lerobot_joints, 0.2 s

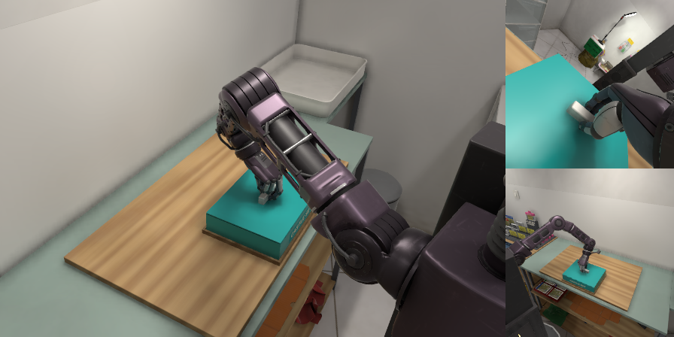R joints 7 118 -124 79 2 73 -39, -118 -522 95, 1 1 -100, -26 97 1, 11, tips 13 27 104, 20 50 105, 6 50 105, -9 36 47, -18 35 43. Torso joints 604. Base. Camera 543 11 773, -61 -54 -58, -69 72 5
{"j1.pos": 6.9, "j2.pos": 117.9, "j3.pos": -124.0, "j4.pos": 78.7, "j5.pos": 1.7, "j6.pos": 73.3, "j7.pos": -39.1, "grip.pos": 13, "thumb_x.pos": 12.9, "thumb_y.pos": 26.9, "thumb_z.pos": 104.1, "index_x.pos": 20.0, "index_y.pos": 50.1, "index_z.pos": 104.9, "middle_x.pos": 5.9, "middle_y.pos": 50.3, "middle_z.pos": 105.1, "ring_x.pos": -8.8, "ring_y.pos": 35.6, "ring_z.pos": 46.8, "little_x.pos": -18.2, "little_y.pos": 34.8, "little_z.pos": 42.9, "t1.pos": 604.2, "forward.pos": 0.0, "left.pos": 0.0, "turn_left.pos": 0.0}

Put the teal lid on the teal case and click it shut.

{"j1.pos": 7.3, "j2.pos": 117.0, "j3.pos": -124.4, "j4.pos": 78.2, "j5.pos": 2.0, "j6.pos": 73.0, "j7.pos": -39.1, "grip.pos": 0, "thumb_x.pos": 15.1, "thumb_y.pos": 46.8, "thumb_z.pos": 96.4, "index_x.pos": 18.1, "index_y.pos": 41.4, "index_z.pos": 102.1, "middle_x.pos": 4.7, "middle_y.pos": 41.4, "middle_z.pos": 101.0, "ring_x.pos": -8.5, "ring_y.pos": 35.4, "ring_z.pos": 46.8, "little_x.pos": -17.9, "little_y.pos": 34.7, "little_z.pos": 42.9, "t1.pos": 603.8, "forward.pos": 0.0, "left.pos": 0.0, "turn_left.pos": 0.0}
